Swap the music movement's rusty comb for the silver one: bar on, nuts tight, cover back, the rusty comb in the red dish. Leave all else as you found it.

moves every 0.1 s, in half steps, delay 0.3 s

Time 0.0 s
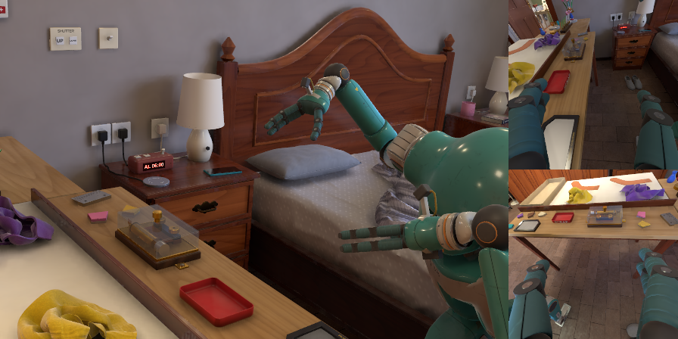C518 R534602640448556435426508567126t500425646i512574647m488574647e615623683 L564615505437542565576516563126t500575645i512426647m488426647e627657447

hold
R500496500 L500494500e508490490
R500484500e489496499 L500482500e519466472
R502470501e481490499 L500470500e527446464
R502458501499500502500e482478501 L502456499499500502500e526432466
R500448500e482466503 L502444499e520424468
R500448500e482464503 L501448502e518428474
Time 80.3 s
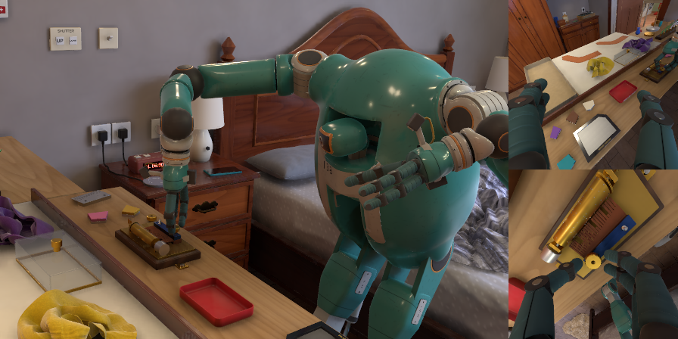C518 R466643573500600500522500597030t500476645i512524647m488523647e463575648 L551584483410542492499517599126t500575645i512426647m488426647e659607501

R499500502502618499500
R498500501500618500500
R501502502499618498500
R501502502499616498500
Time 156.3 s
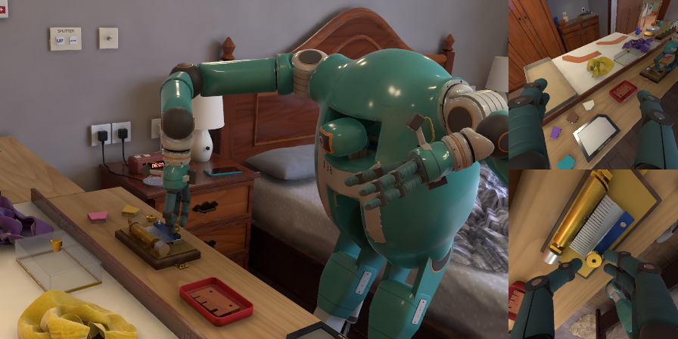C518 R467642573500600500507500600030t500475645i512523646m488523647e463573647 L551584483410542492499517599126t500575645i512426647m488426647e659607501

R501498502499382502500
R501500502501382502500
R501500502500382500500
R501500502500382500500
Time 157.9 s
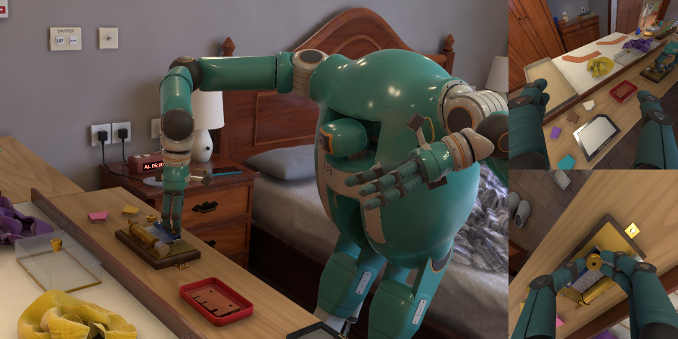C518 R466643574500600500492500400019t500481646i512517646m488517647e462569647 L551584483410542492499517599126t500575645i512426647m488426647e659607500

R502500499500590500500t500512496i500496498m500492498
R500502500499612498500t500515495i500493497m500489497e500500500
R500500500499618498500i500492497
R500500500501618498500m500488496
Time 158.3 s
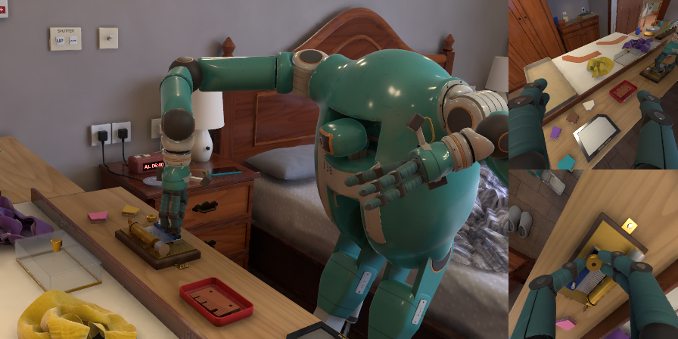C518 R467643574500600500468500405018t500481645i512515646m488518646e462569647 L551584483410542492499517599126t500575645i512426647m488426647e659607500

R500502500501618498500t500511496
R500502500500618500500t500512495i500491496m500486495
R500500500500618500500t500514494i500490496m500485494
R501500502499618498500t500516493i500489495m500484494
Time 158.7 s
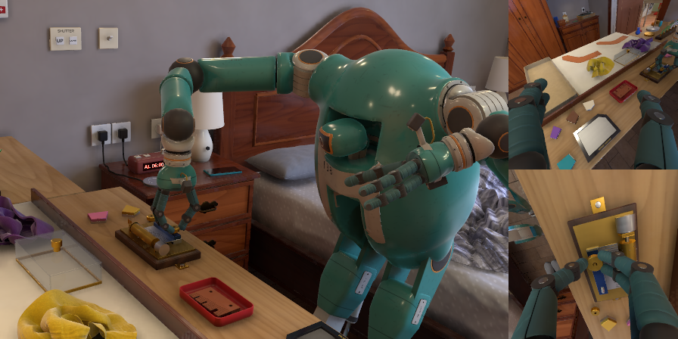C518 R467643573500600500407500464015t500484645i512514646m488518647e462570647 L551584483410542492499517599126t500575645i512426647m488426647e659607500

R502502501501618498500i500489496
R502502501501618498500e500502500
R502502501499618498500
R503500503499618498500
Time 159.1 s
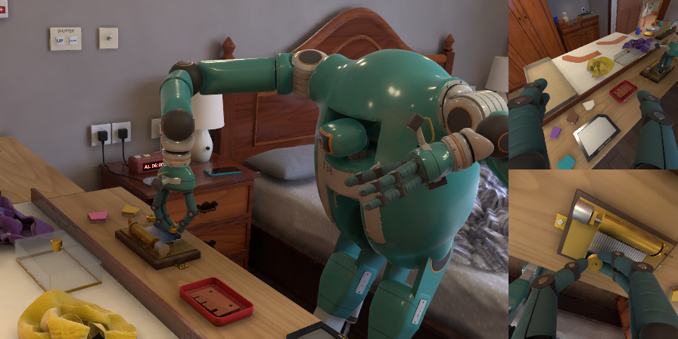C518 R466643573500600499414500551014t500484645i512514646m488517646e462572647 L551584483410542492499517599126t500575645i512426647m488426647e659607500

R505500503501618498500
R504502501501618498500
R504502501499618498500
R506502500499618498500
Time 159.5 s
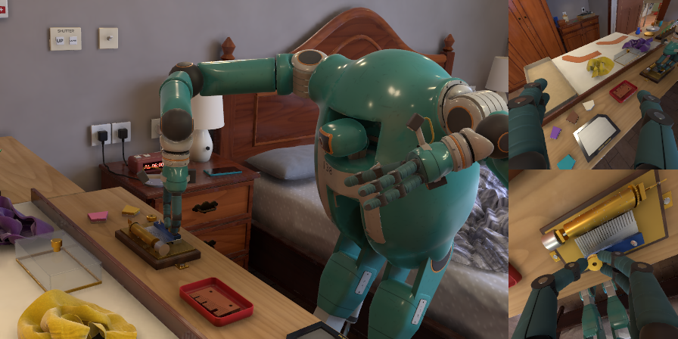C518 R466643573500600500486500599014t500484645i512514646m488517646e463573647 L551584483410542492499517599126t500575645i512426647m488426647e659607500

R506502500499618498500e500504500
R506502498499616498500
R506500498499616498500
R506502498499618498500
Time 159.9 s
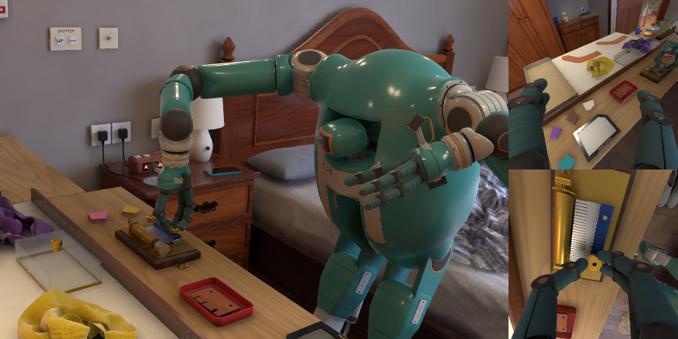C518 R466643573500600500569500572014t500484645i512514646m488517646e463575648 L551584483410542492499517599126t500575645i512426647m488426647e659607500

R505502496499618498500
R503500497499618498500
R503502497499618498500t500513495i500492497m500488495
R503502497499616498500t500505498i500497499m500495498e502506501
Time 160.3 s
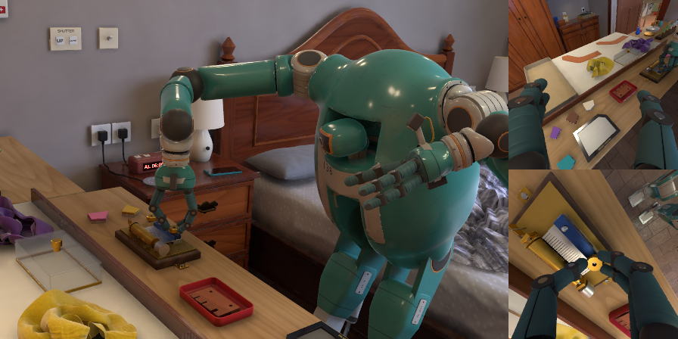C518 R466643574499600500600501492014t500484645i512514646m488517646e463576648 L551583483410542492499517599126t500575645i512426647m488426647e659607500

R501500498498612499500t500499500i500501500m500501500
R501502498498574499500t500498500i500502500m500502500
R499502498500528500500t500498500i500504500m500503500
Rt500497500i500505500m500504500
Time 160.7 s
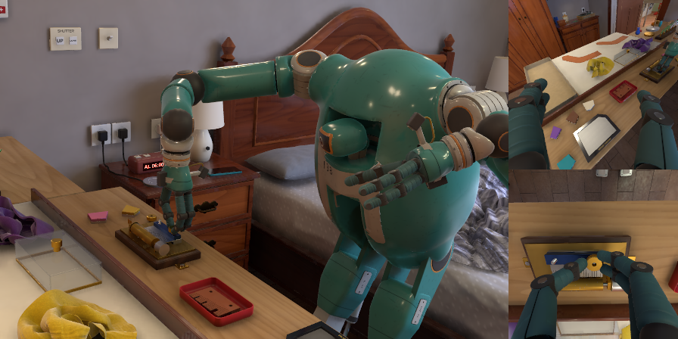C518 R466643574500600500557500418016t500482645i512514646m488517646e463578648 L551583483410542492499517599126t500575645i512426647m488426647e659607500

Rt500495499i500508500m500505500
Rt500495500i500506501m500503500
R500500500500494500500t500497500m500502500
R500498500500454500500
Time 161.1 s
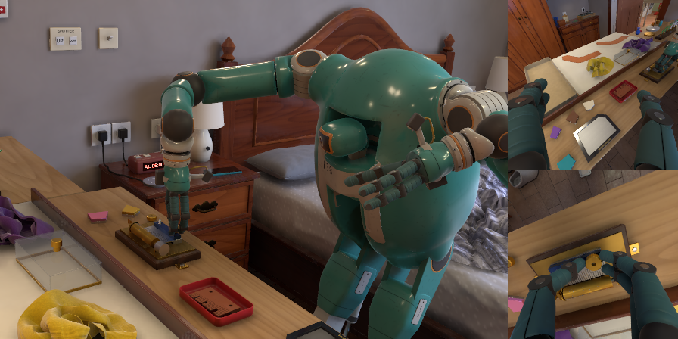C518 R466643574500600500537500407023t500479645i512518646m488520646e464579648 L551584483410542492499517599126t500575645i512426647m488426647e659607501

R500496500500408500500
R498494501500388500500
R498496499501384502500
R499496498499382502500
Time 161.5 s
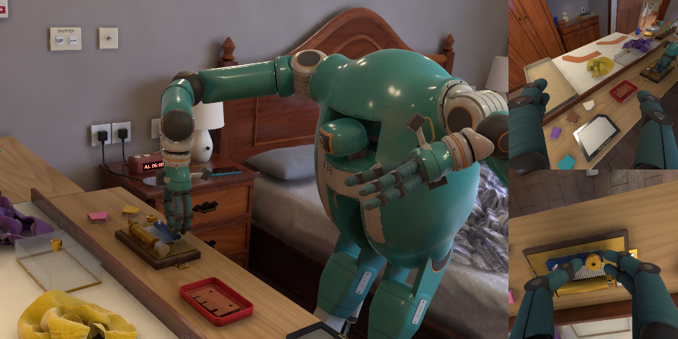C518 R466643574500600500558500419030t500475645i512523647m488523646e463579648 L551584483410542492499517599126t500575645i512426647m488426647e659607501

R501496498498382501500
R499498498500382500500
R499500498501382502500e496486495
R501500498501382502500
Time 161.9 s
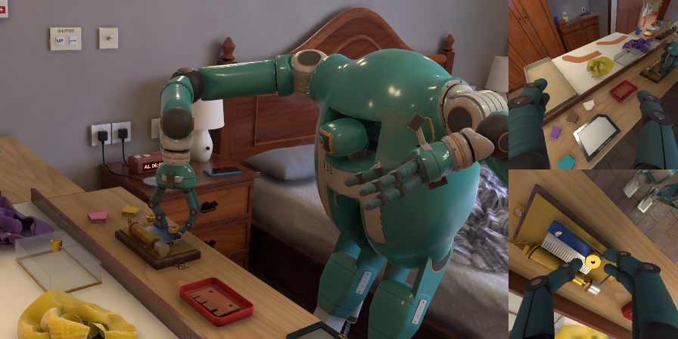C518 R466642573500600500600500494030t500475645i512523647m488523646e463577648 L551584483410542492499517599126t500575645i512426647m488426647e659607501

R502500499499382502500
R502500499498382501500
R502500499501382502500
R502500499501382502500
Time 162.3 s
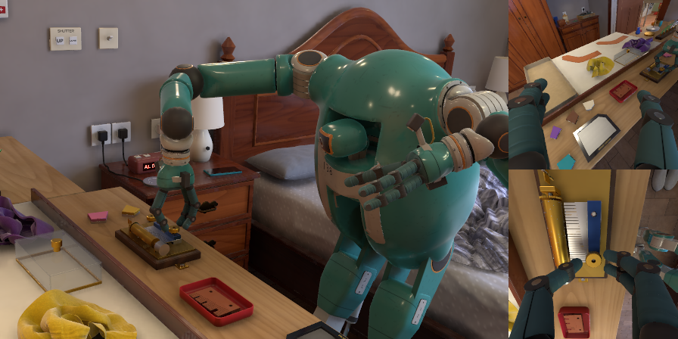C518 R466642573500600500567500574030t500475645i512523647m488523646e463574647 L551584483410542492499517599126t500575645i512426647m488426647e659608500

R502500499500382500500
R501500502500384500500
R501500502499384502500e500488500
R500500500499382502500
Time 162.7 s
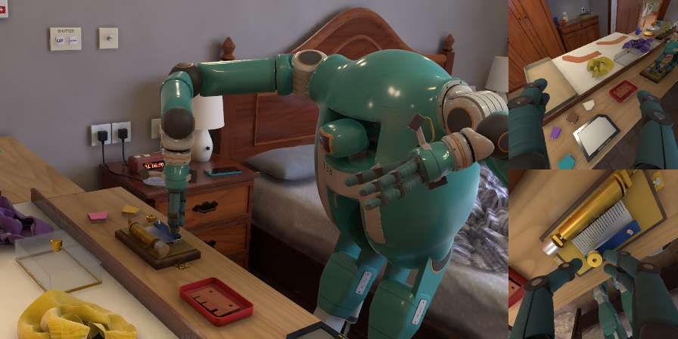C518 R467642573500600500484500599030t500475645i512523647m488523646e462573647 L551584483410542492499517599126t500575645i512426647m488426647e659607500

R500500500501382502500
R501502502501382502500
R501498502500382500500
R501500502500382500500
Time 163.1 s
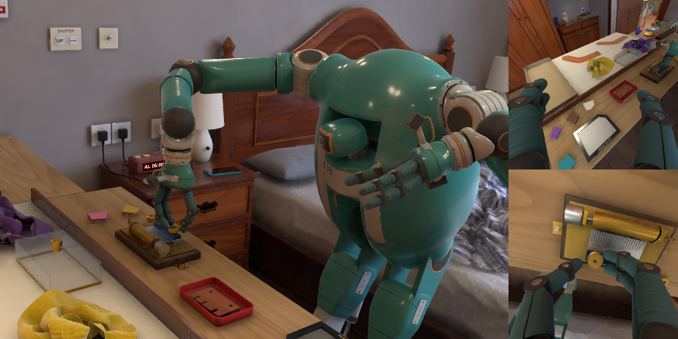C518 R467642573500600500413500550030t500475645i512523647m488523646e462571647 L551583483410542492499517599126t500575645i512426647m488426647e659607500

R499502502501382502500
R498504501501382502500
R500504500500382500500t500503500i500496500m500497500
R500504500500382500500t500504500i500495500m500495500e500490500
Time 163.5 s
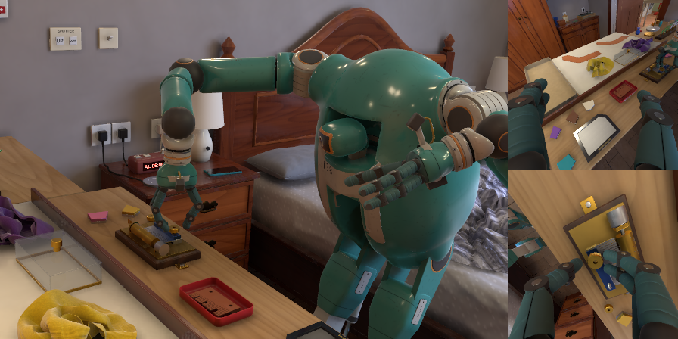C518 R467642573500600500407500463030t500475645i512523647m488523646e462570647 L551584483410542492499517599126t500575645i512426647m488426647e659607501

R498502501498388501500t500504500i500495500
R498500501498428501500t500504500i500495500m500495500
R500502500500474500500t500504500i500495500m500495500
Rt500504500i500495500
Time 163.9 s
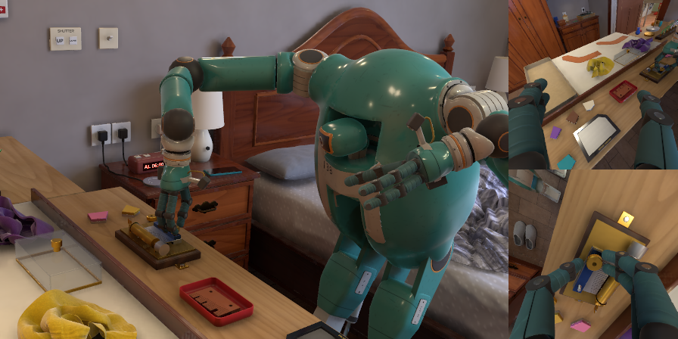C518 R467643574500600500470500405024t500478645i512519647m488520646e462569647 L551583483410542492499517599126t500575645i512426647m488426647e659607501

Rt500499500i500495500m500501500
R500500500500506500500t500501500i500499500m500499500
R500502500500544500500t500507498i500495498m500494498
R502502499500590500500t500513495i500492496m500490496
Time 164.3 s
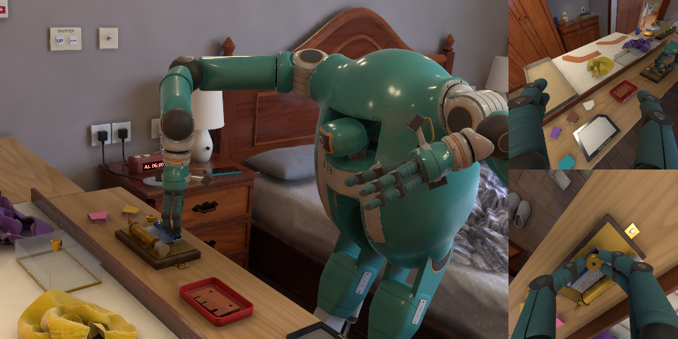C518 R467643574500600500492500400018t500481646i512515647m488517647e462569647 L551584483410542492499517599126t500575645i512426647m488426647e659607501

R502500499502612499500t500513495i500492496m500490496
R500500500501618498500i500492497m500489497
R500500500499618498500
R501500502500618500500m500489496
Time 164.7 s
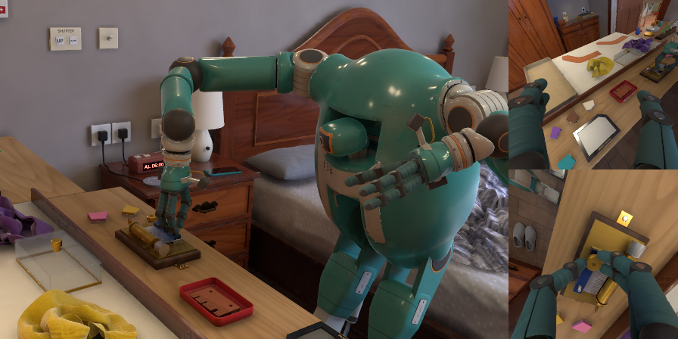C518 R467643573500600500449500414015t500482645i512513646m488517646e462570647 L551584483410542492499517599126t500575645i512426647m488426647e659607501

R502500501500618500500t500513495i500490496m500487495e498500501
R502500501499618498500t500514495i500488496m500486495
R502500501499618498500t500515494i500487495m500485494
R502500501501618498500
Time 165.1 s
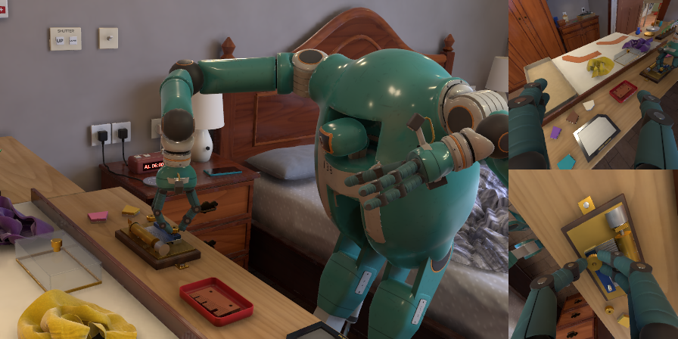C518 R467643573500600500401500486015t500483645i512514646m488517647e463571647 L551584483410542492499517599126t500575645i512426647m488426647e659607501

R502500501501618498500
R504502501499618498500
R504502501499618498500
R504500501499616498500e502502499
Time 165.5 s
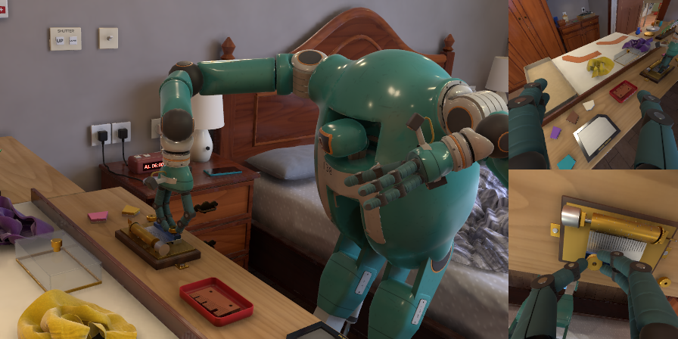C518 R466643573500600500428500569014t500484645i512513646m488517647e462572647 L551584483410542492499517599126t500575645i512426647m488426647e659607500

R504500501501618498500
R506502500501618498500
R506502498499618498500
R506502498499616498500
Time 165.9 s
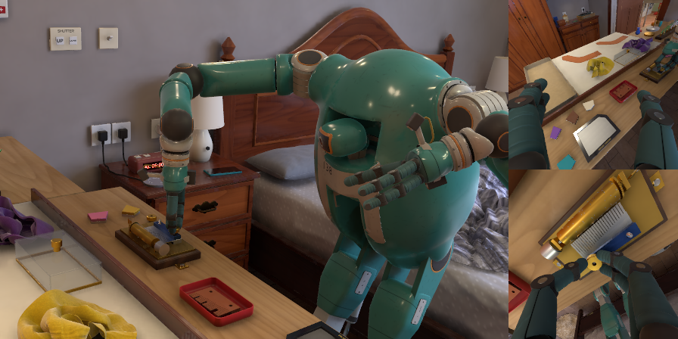C518 R466643573499600500509500600014t500484645i512513646m488516646e463574647 L551583483410542492499517599126t500575645i512426647m488426647e659607500

R506502498499616498500
R504502499499618498500
R503502497499618498500e500506500
R503502497499618498500
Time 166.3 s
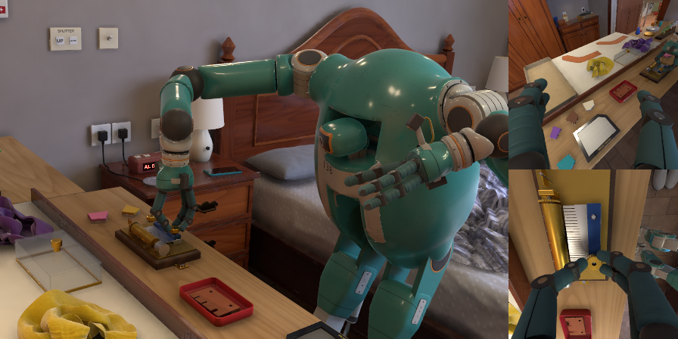C518 R466643574499600500583500556014t500483645i512513646m488516646e463575648 L551584483410542492499517599126t500575645i512426647m488426647e659607501

R503502497499618498500
R503502497499618498500t500512495i500490496m500488496
R501502498499616498500t500505499i500496499m500495499
R501502498499612498500t500499500i500501500m500501500
